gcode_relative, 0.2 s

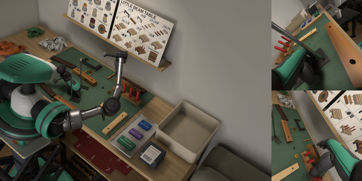R 647 -145 1089, 0 0 -100, 82 58 0, 96, tips 15 -12 123, 21 106 124, 4 106 125, -13 107 122, -28 104 102. L 453 63 827, 1 0 -100, -23 97 0, 14, tips 18 -26 108, 17 -63 109, 6 -45 63, -10 -43 56, -22 -42 51. Base. Camera -539 -978 2232, 65 36 -67, 59 -80 14

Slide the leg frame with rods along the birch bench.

T2 G91 G1 X10.4 Y-18.1 Z0.0 A0.1 B0.2 C-6.4 S0.1
